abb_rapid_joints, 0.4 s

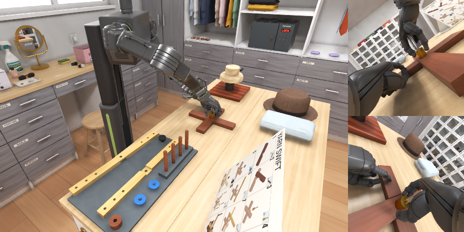R joints 85 36 -126 102 28 -46 94, 517 -133 43, -1 -1 -100, 99 17 -2, 36, tips 12 14 104, 20 63 105, 5 63 105, -9 33 54, -18 32 48. L joints 16 17 -54 88 -20 -25 56, 505 -38 -2, 38 -32 -87, -80 36 -49, 0, tips 28 -66 79, 24 -92 102, 4 -33 54, -8 -32 49, -18 -32 46. Torso joints 841. Base. Camera 499 -1090 629, -16 83 -54, 98 18 -1
T_ROB_R: MoveAbsJ [85.1,35.9,-125.9,102.5,28.4,-46.0,94.3], vmax, fine, tool0;
T_ROB_R: g_MoveTo 36.1;
T_ROB_R: Set_thumb [12.2,14.4,103.9];
T_ROB_R: Set_index [20.3,63.0,105.1];
T_ROB_R: Set_middle [5.3,63.2,104.6];
T_ROB_R: Set_ring [-8.5,33.5,54.0];
T_ROB_R: Set_little [-17.8,32.3,47.7];
T_ROB_L: MoveAbsJ [16.3,17.0,-53.8,87.8,-20.1,-25.5,55.8], vmax, fine, tool0;
T_ROB_L: g_MoveTo 0.0;
T_ROB_L: Set_thumb [28.0,-65.6,79.2];
T_ROB_L: Set_index [23.7,-92.0,101.8];
T_ROB_L: Set_middle [4.4,-33.3,54.1];
T_ROB_L: Set_ring [-8.1,-31.6,49.3];
T_ROB_L: Set_little [-18.4,-31.6,45.6];
Set_torso [840.6];
Set_base [0.0,0.0,0.0];

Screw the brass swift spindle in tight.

T_ROB_R: MoveAbsJ [91.2,36.8,-134.8,95.8,41.4,-13.8,56.3], vmax, fine, tool0;
T_ROB_R: g_MoveTo 35.8;
T_ROB_R: Set_thumb [12.1,14.8,104.0];
T_ROB_R: Set_index [20.3,63.6,105.1];
T_ROB_R: Set_middle [5.4,63.3,104.6];
T_ROB_R: Set_ring [-8.5,33.5,55.2];
T_ROB_R: Set_little [-17.7,32.2,49.1];
T_ROB_L: MoveAbsJ [16.8,17.0,-54.3,87.4,-18.9,-26.2,55.1], vmax, fine, tool0;
T_ROB_L: Set_thumb [28.0,-65.5,79.2];
T_ROB_L: Set_index [21.8,-80.3,105.6];
T_ROB_L: Set_middle [4.4,-33.3,54.0];
T_ROB_L: Set_ring [-8.2,-31.8,49.6];
T_ROB_L: Set_little [-18.3,-31.6,45.5];
Set_torso [839.4];
